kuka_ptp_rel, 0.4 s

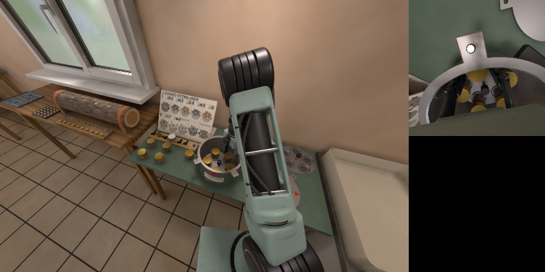R joints -25 41 -24 108 27 36 42, 499 48 70, 0 0 -100, -84 -54 0, 64. Torso joints 366. Base. Camera 1 144 725, 70 7 -71, 11 -99 0

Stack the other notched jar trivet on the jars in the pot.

PTP_REL {A1 -2.65, A2 -6.09, A3 -3.51, A4 -0.42, A5 -3.85, A6 6.38, A7 2.97}
